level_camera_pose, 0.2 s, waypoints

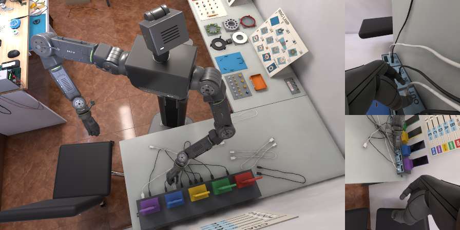R -452 1064 328, -27 90 -33, 77 0 -64, 15, tips 13 20 105, 13 59 105, 6 37 62, -8 34 55, -18 33 50. L -5 1280 71, 18 67 -72, 97 0 24, 15, tips 12 -20 104, 13 -59 106, 5 -37 62, -8 -34 55, -18 -33 50. Base. Camera 2103, -1 93 38, 100 1 0
R387766332473590467577500436015t500500500i500500500m500500500r500500500l500500500 L499820268518567428597500524015t500500500i500500500m500500500r500500500l500500500 B500500500

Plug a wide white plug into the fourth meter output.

R387766332473590467576499435015t500500499m500500499l500500499 Lr500501499
